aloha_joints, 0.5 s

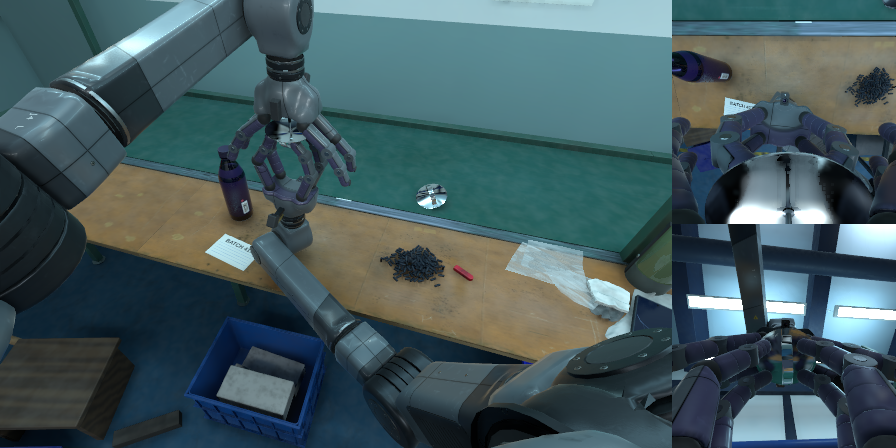R joints 22 -2 -11 68 5 94 29, 645 -216 333, -6 -4 100, -77 -64 -7, 32, tips 22 -25 176, 22 26 176, -22 26 177, -22 -26 176. L joints 96 -13 -79 37 -97 100 -85, 649 -217 270, 4 3 -100, -71 -70 -5, 151, tips 22 115 156, 22 -116 159, -22 -116 159, -22 116 159. Torso joints 565. Camera 123 -39 638, 64 -34 -69, -47 -88 0
[1.679, -0.235, -1.385, 0.649, -1.686, 1.748, -1.481, 1.00, 0.022, 0.115, 0.156, 0.022, -0.116, 0.159, -0.022, -0.116, 0.159, -0.022, 0.116, 0.159, 0.385, -0.026, -0.199, 1.179, 0.080, 1.644, 0.502, 0.21, 0.022, -0.025, 0.176, 0.022, 0.026, 0.176, -0.022, 0.026, 0.177, -0.022, -0.026, 0.176, 0.565]

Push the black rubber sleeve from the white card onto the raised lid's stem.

[1.643, -0.229, -1.406, 0.661, -1.699, 1.725, -1.474, 1.00, 0.022, 0.115, 0.156, 0.022, -0.116, 0.158, -0.022, -0.116, 0.159, -0.022, 0.116, 0.158, 0.385, -0.026, -0.194, 1.224, 0.073, 1.606, 0.504, 0.23, 0.022, -0.027, 0.176, 0.022, 0.027, 0.177, -0.022, 0.024, 0.177, -0.022, -0.025, 0.177, 0.565]
